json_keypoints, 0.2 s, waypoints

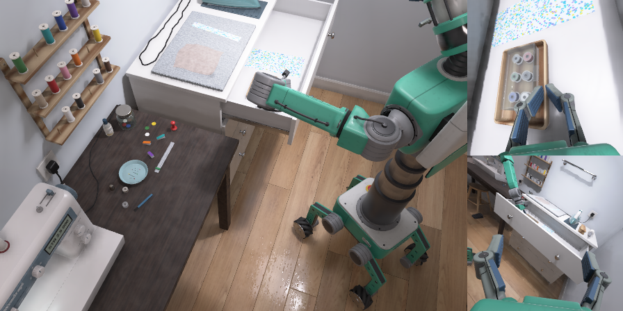R 469 -437 999, 46 87 -19, 88 -41 25, 116. L 630 161 722, 59 -29 -75, -66 -72 -23, 6. Base. Camera -308 996 2014, 47 -32 -82, -55 -83 0
{"right": {"points": [414.8, -541.1, 1021.4, 409.7, -409.1, 982.0, 529.2, -464.3, 1016.0]}, "left": {"points": [559.8, 196.4, 812.9, 621.7, 151.9, 719.3, 638.5, 170.3, 725.2]}, "base": [0.0, 0.0, 0.000]}

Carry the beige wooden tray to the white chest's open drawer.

{"right": {"points": [414.8, -541.1, 1021.7, 409.6, -409.1, 982.1, 529.2, -464.3, 1016.1]}, "left": {"points": [560.0, 196.1, 813.4, 623.8, 153.7, 720.5, 636.9, 168.0, 725.1]}}
